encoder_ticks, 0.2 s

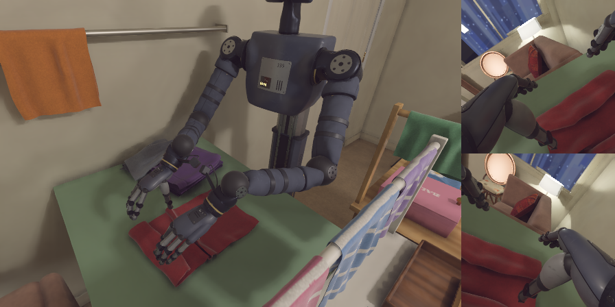R joints 32 10 -40 85 -6 -63 56, 653 -59 897, 27 13 -95, 95 -17 25, 96, tips 17 -12 123, 21 106 124, 4 106 126, -12 107 122, -28 104 102. L joints 33 13 -28 78 21 -50 18, 679 96 897, 21 -21 -95, -95 17 -25, 96, tips 15 12 123, 21 -106 124, 4 -107 125, -12 -107 122, -27 -101 104. Torso joints 770. Base. Camera 918 458 1441, -66 -54 -53, -64 76 3
2412,2161,1589,3009,1978,1334,2685,96,17,-12,123,21,106,124,4,106,126,-12,107,122,-28,104,102,2420,2194,1727,2939,2285,1475,2253,96,15,12,123,21,-106,124,4,-107,125,-12,-107,122,-27,-101,104,770,0,0,2048

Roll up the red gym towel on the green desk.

2432,2153,1596,2971,2003,1342,2672,92,15,-4,125,21,99,126,4,104,126,-12,102,122,-28,101,104,2441,2182,1725,2903,2290,1465,2252,96,15,6,125,21,-102,125,4,-104,126,-12,-102,122,-28,-101,104,770,0,0,2048
